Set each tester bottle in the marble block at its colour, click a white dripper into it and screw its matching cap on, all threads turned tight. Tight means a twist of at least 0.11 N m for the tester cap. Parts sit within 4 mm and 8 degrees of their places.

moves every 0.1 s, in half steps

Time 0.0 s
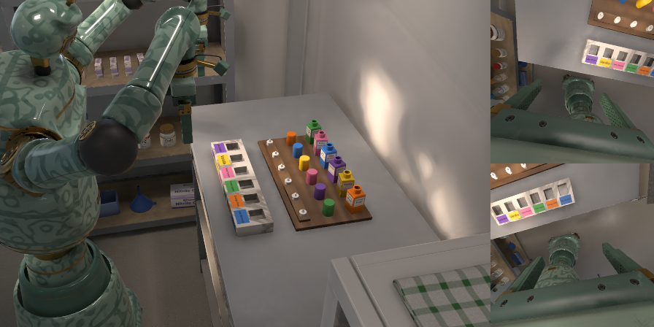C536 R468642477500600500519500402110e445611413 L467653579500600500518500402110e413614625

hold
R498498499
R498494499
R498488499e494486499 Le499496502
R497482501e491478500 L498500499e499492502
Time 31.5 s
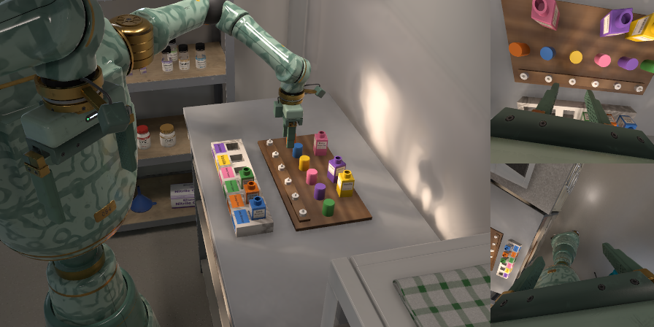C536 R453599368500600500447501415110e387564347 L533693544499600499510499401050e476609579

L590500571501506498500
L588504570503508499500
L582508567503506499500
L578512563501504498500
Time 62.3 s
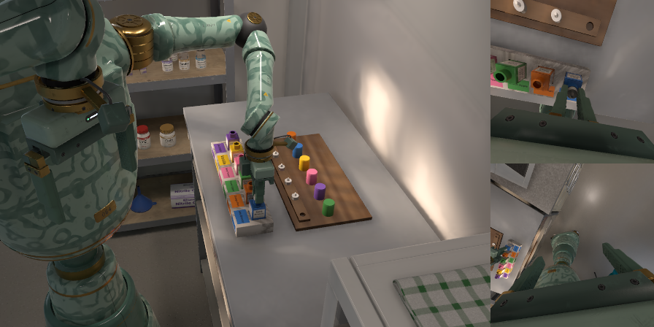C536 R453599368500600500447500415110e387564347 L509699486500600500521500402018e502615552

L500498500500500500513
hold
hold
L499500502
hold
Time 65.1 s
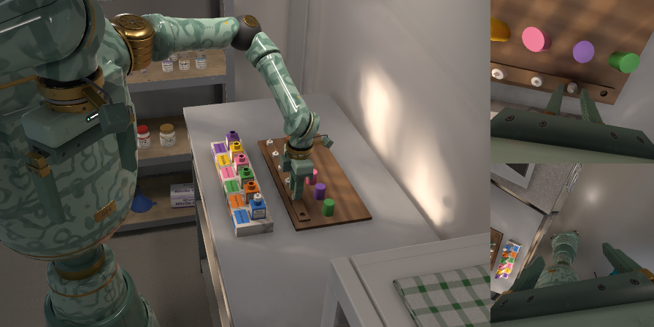C536 R453599368500600500447500415110e387564347 L534713507500600500521500402031e499618556

L500522500e505504491
L500514500e503504495
L499508502e501502498
Le500500500
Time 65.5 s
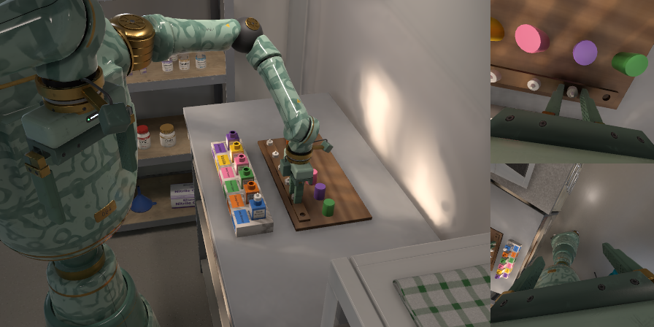C536 R453599368500600500447500415110e387564347 L534716507500600500521500402031e500619554

hold
L498498499500500500469
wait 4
L500500500
hold
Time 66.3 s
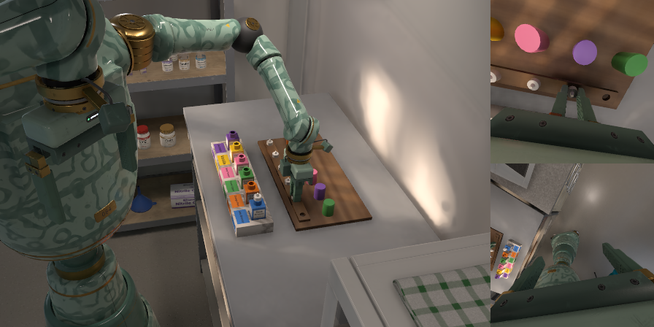C536 R453599368500600500447500415110e387564347 L534716507500600500521500402018e500619554

hold
hold
L497468501
L489436499
L464424495
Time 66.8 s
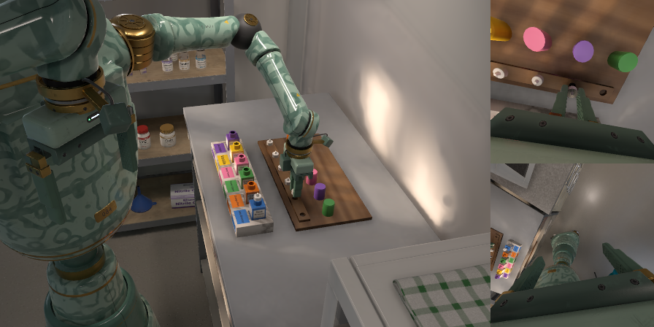C536 R453600368500600500447500415110e387564347 L534709507500600500521500402018e499617557

L437430490
L419444487
L408454486
L410466487
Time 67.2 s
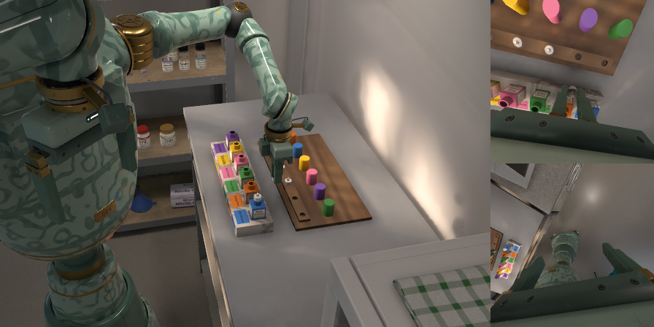C536 R453600368500600500447500415110e387564347 L518697504501600500521500402018e493613565

L416476488
L437494490
L462510494
L483512498
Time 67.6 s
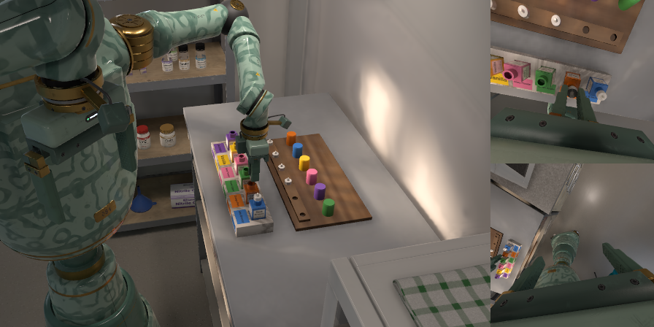C536 R453599368500600500447500415110e387564347 L505695502500600500521500402018e491613567

L494504499
hold
hold
hold
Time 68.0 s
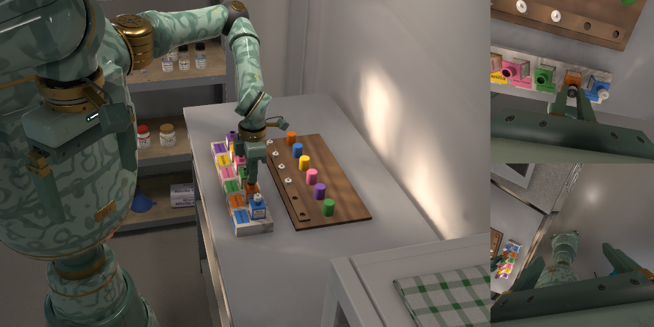C536 R453599368500600500447500415110e387564347 L505696501500600500521500402018e491613567

hold
L500502500
L500506500
L498506499
L498506499
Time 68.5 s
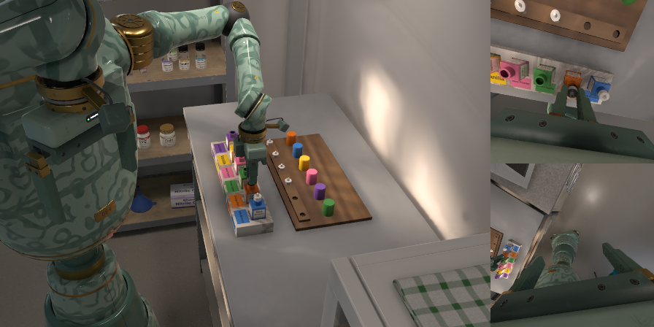C536 R453599368500600500447500415110e387564347 L505697501500600500521500402018e492613566

L499508502
L499508502
hold
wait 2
L500500500
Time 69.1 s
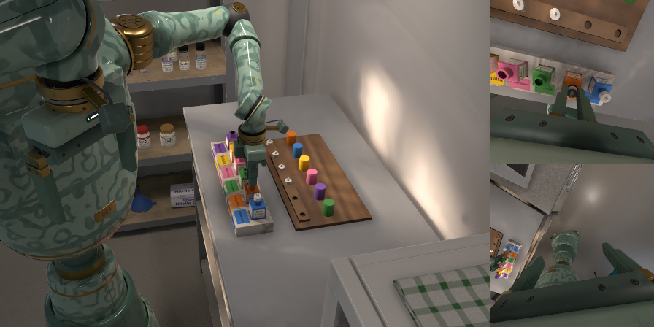C536 R453599368500600500447500415110e387564347 L505698501500600500521500402018e492614566

L500502500
L500508500
L500516500
L499518502
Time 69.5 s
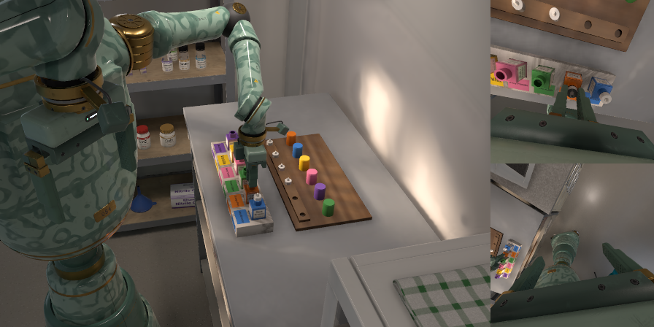C536 R453599368500600500447501415110e387563347 L505699501500600500521500402018e492614566

L499524502
L500524500
L500520500
L500510500
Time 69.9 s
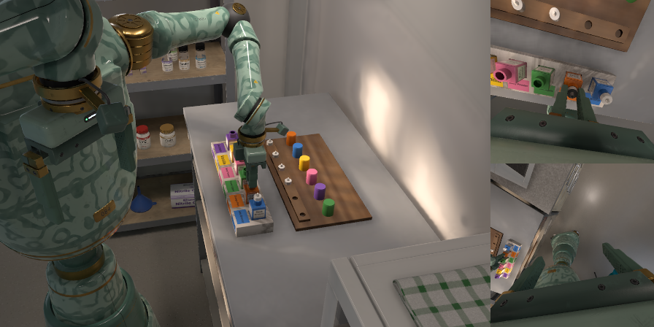C536 R453600368500600500447501415110e387564347 L505699502500600500521500402018e492614565

L498500499
L498498499
hold
L499498502
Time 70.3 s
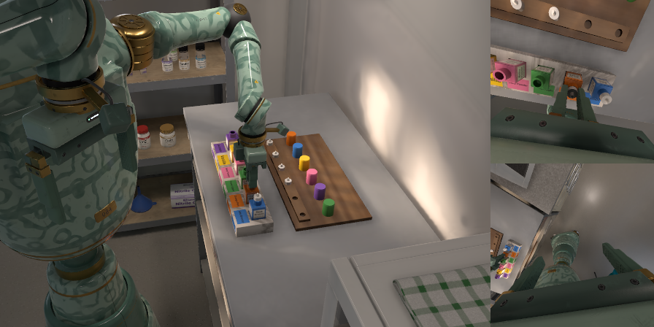C536 R453599368500600500447500415110e387564347 L505699501500600500521500402018e492614565

hold
hold
L500498500500500500513
hold
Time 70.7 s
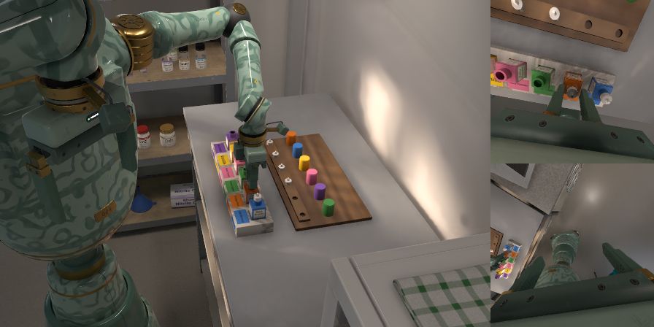C536 R453599368500600500447500415110e387563347 L505699501500600500521500402031e492614566

hold
hold
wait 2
L504468505
L516444513
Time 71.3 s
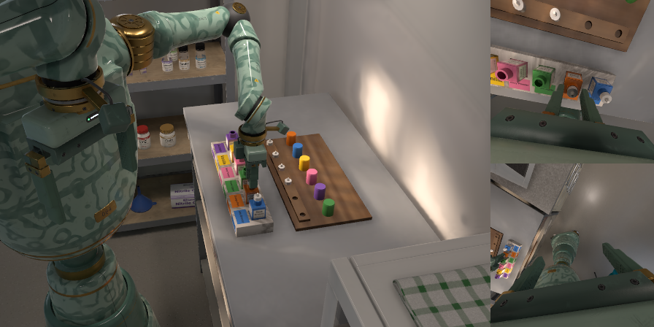C536 R453600368500600500447500415110e387564347 L505697502500600500521500402031e491613567

L542464533
L566502554
L579532565
L580546564
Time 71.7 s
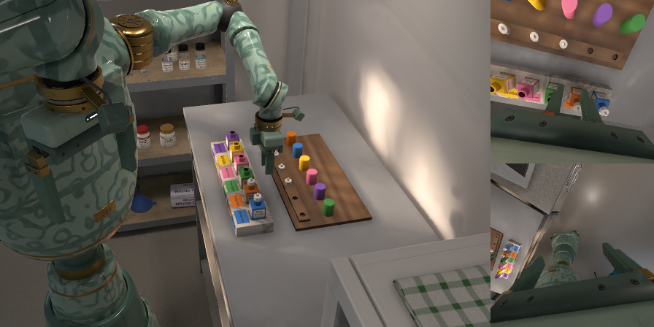C536 R453599368500600500447500415110e387564347 L517695512500600500521500402031e487611571

L572554557
L562558550
L541552534499500497500
L524542519e514504487
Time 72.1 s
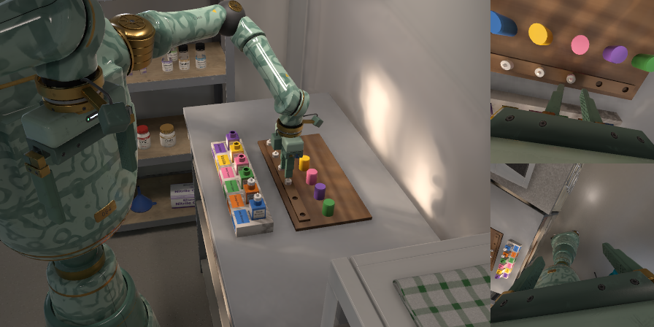C536 R453599368500600500447500415110e387564347 L529707522499600500521500402031e489614569

L510522507
L504506502501500498500
hold
hold
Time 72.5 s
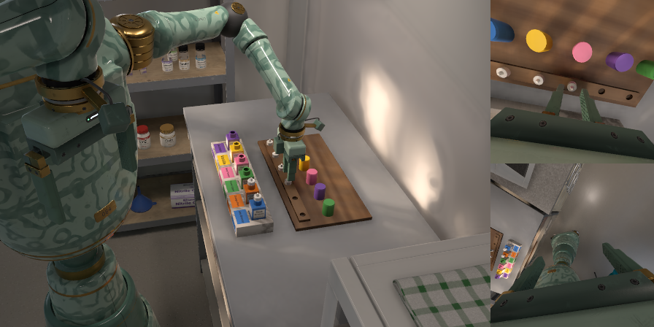C536 R453599368500600500447500415110e387563347 L531710523500600500521500402031e490614567

hold
L497512501
L497524501
L497526501
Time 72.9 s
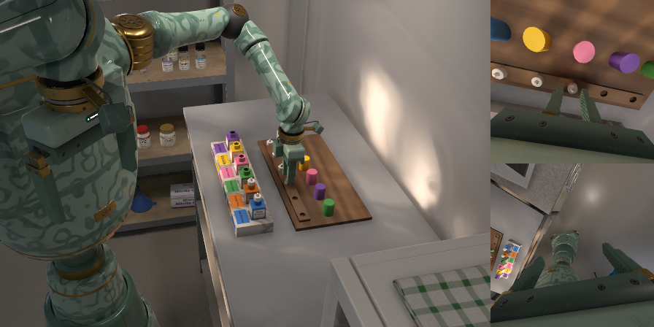C536 R453599368500600500447500415110e387563347 L531713524500600500521500402031e491615566

L500522500
L500514500
L500508500
hold
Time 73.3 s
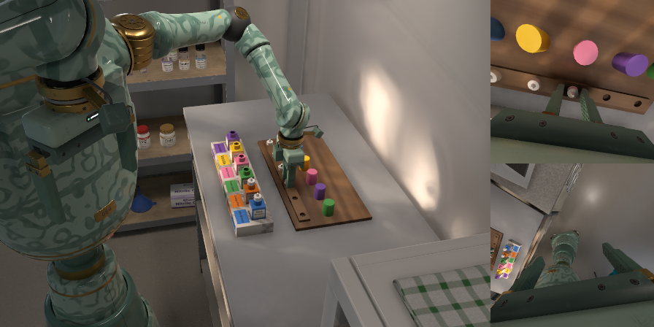C536 R453599368500600500447500415110e387563347 L531716524500600500521500402031e492616565

hold
L498498499500500500469
hold
hold
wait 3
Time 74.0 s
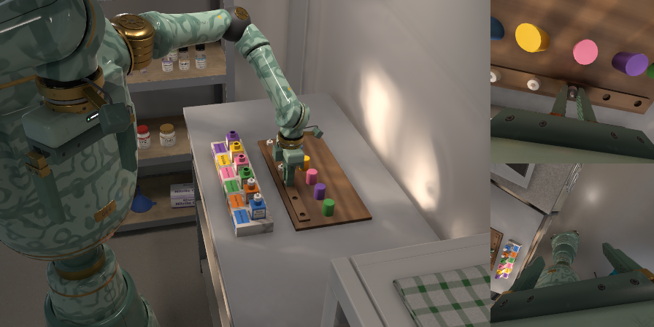C536 R453599368500600500447500415110e387563347 L530716523500600500521500402018e492616565

L497466501
L494432499
L471418496
L446422490
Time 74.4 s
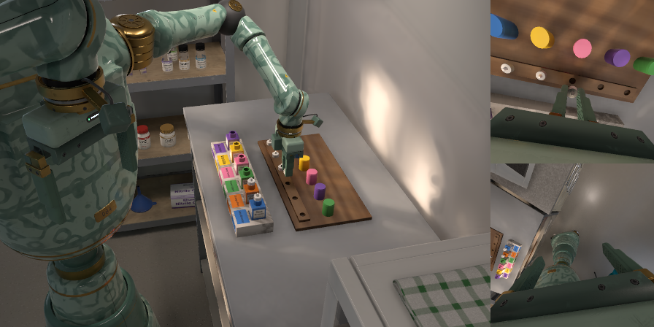C536 R453599368500600500447500415110e387563347 L528705523501600500521500402018e488612570

L424436486
L410452483
L405470483
L407484484
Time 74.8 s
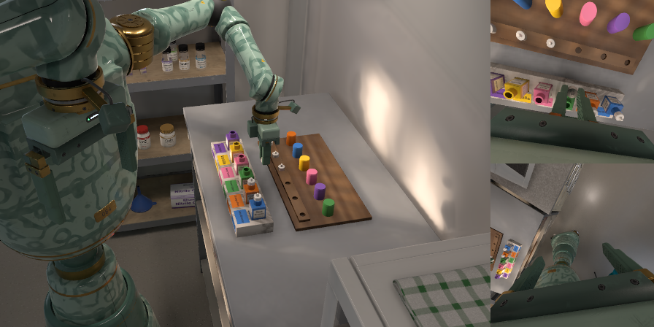C536 R453599368500600500447500415110e387563347 L511694519501600500521500402018e479610577

L432502488
L461516493
L481514497
hold
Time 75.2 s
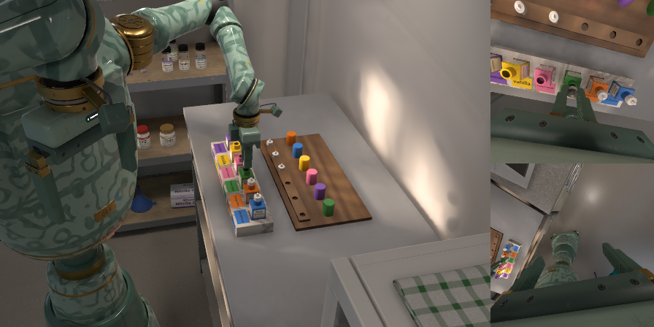C536 R453600368500600500447500415110e387563347 L501695517501600500521500402018e478609578

hold
hold
hold
hold
L500504500
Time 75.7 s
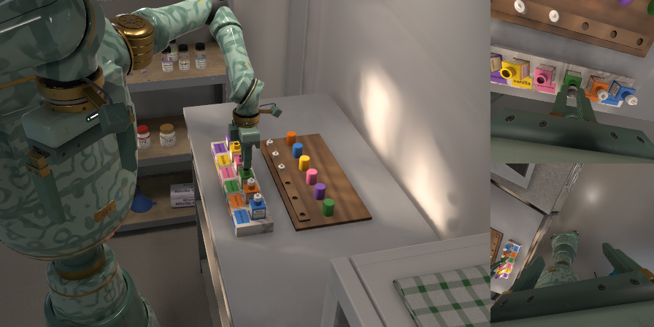C536 R453599368500600500447500415110e387563347 L501695517500600500521500402018e477609578

L500506500
L500506500
L498506499
L498508499
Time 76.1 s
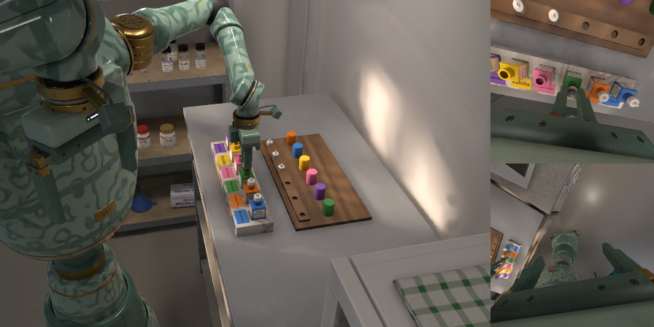C536 R453599368500600500447500415110e387563347 L501697517500600500521500402018e478610578

L500508500
L500506500
hold
hold
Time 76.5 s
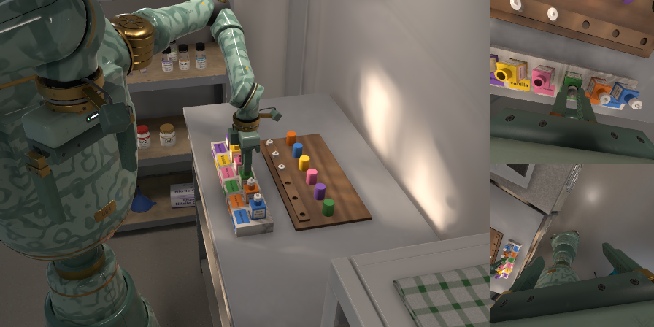C536 R453599368500600500447500415110e387563347 L501698517500600500521500402018e479610577

hold
L500506500
L500516500
L499520502
L499524502
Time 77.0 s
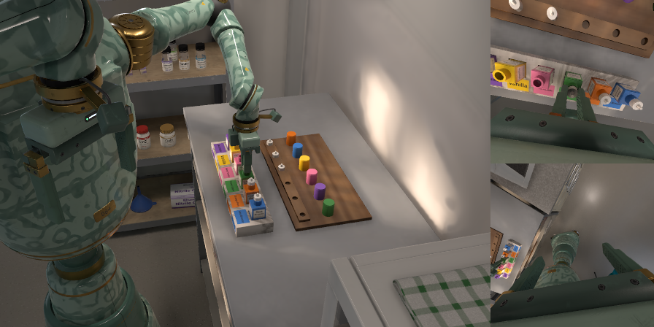C536 R453599368500600500447501415110e387563347 L501699517501600500521500402018e479610577

L499524502
L499520502
L499510502
L499500502
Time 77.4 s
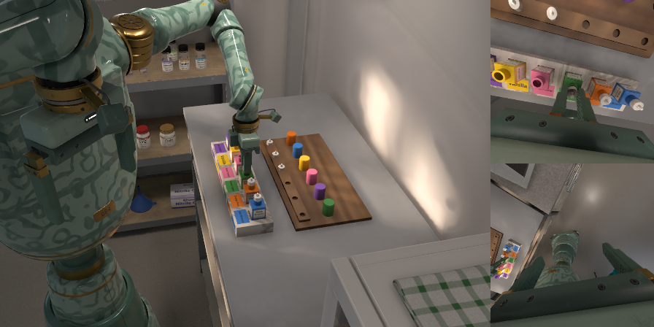C536 R453600368500600500447501415110e387564347 L501699517501600500521500402018e479610577

L499498502
hold
hold
hold
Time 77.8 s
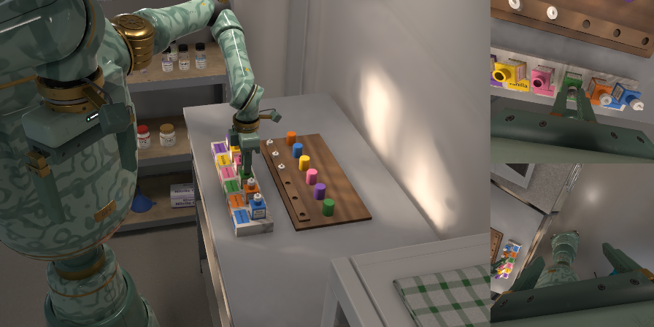C536 R453599368500600500447500415110e387563347 L501699517500600500521500402018e479610577

L500498500500500500513
hold
hold
hold
hold
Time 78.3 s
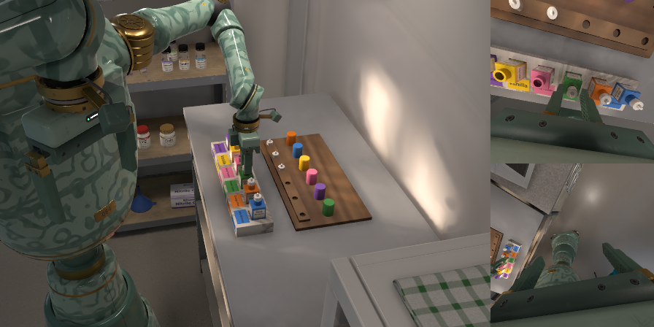C536 R453599368500600500447500415110e387563347 L501699517500600500521500402031e479610577

hold
L506468505
L519440516
Re500500500 L543456538e467496521
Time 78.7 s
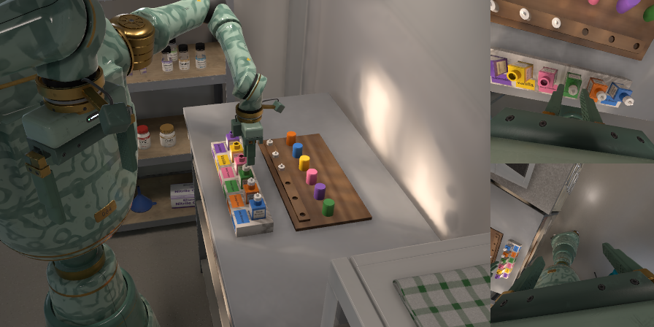C536 R453599368500600500447500415110e387563347 L504692520501600500521500402031e476609579

L567496557
L579530565
L577548564
L569558558
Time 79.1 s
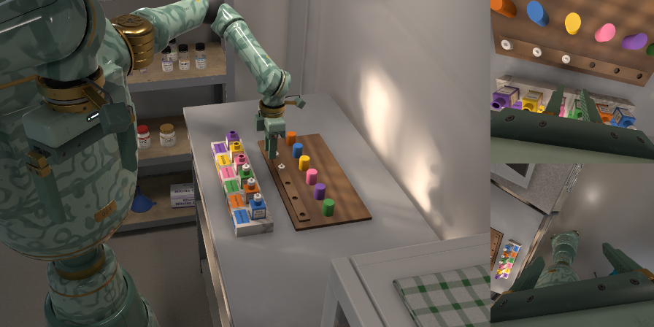C536 R453599368500600500447500415110e387564347 L519698533499600500521500402031e475609580

L558562550
L542556537
L524546524
L511526510
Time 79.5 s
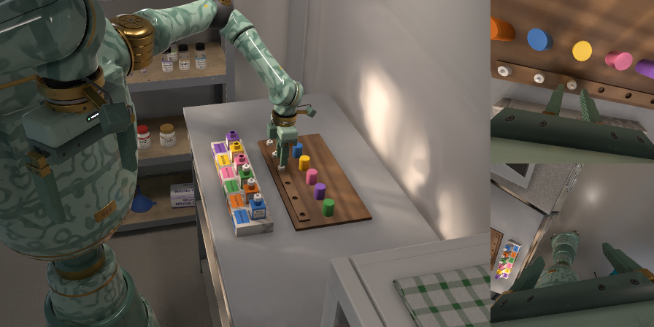C536 R453599368500600500447500415110e387564347 L527709540499600500521500402031e481611576

hold
hold
hold
hold
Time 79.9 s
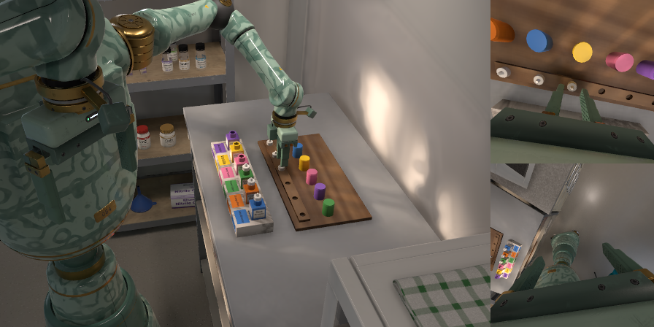C536 R453599368500600500447500415110e387564347 L527710540500600500521500402031e481611575

L497512501
L496524500
L497526501
L500520500
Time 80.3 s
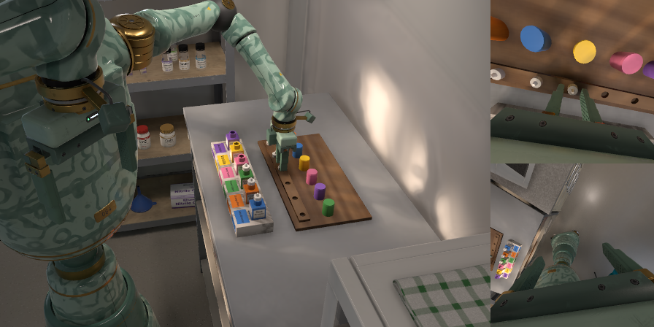C536 R453599368500600500447500415110e387564347 L527714540500600500521500402031e483612574

L500514500
L498508499
hold
hold
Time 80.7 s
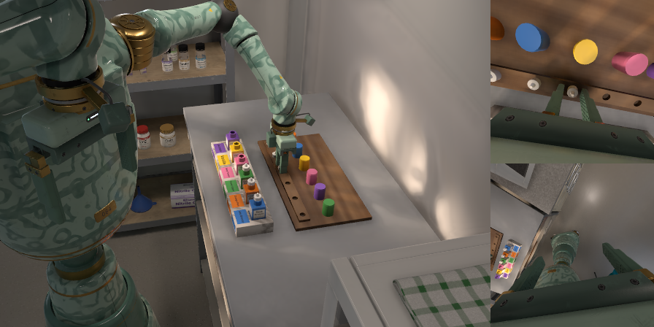C536 R453599368500600500447500415110e387564347 L527716540500600500521500402031e484613573

L500498500500500500469
hold
hold
hold
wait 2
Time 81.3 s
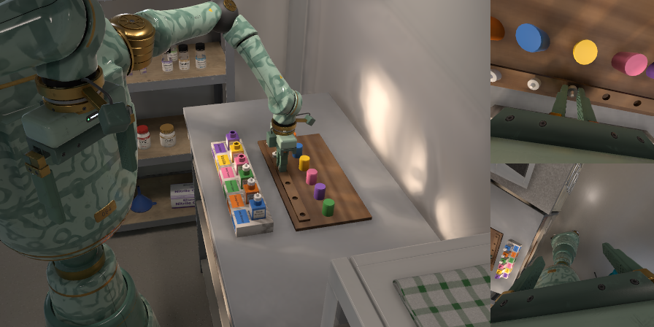C536 R453599368500600500447500415110e387564347 L527715540500600500521500402018e484613573

L497468501
L489436499
L465424493
L438432486
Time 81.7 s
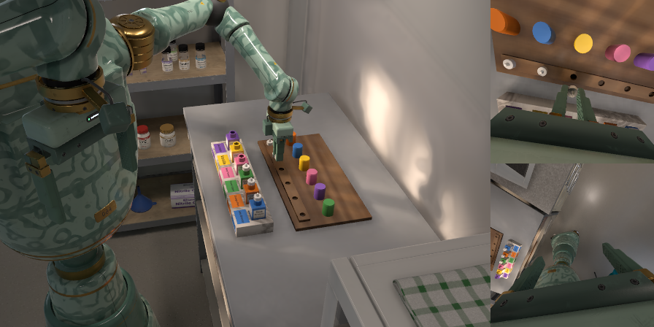C536 R453599368500600500447500415110e387563347 L522704539500600500521500402018e478610578

L420442481e438488538
L412452479e441494532
L409464480e444496525
L415476481
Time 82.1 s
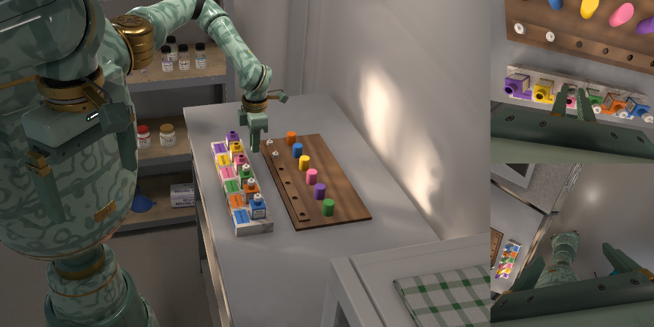C536 R453599368500600500447500415110e387563347 L504694535501600500521500402018e465608585

L438494486
L463508492
L484512496
hold
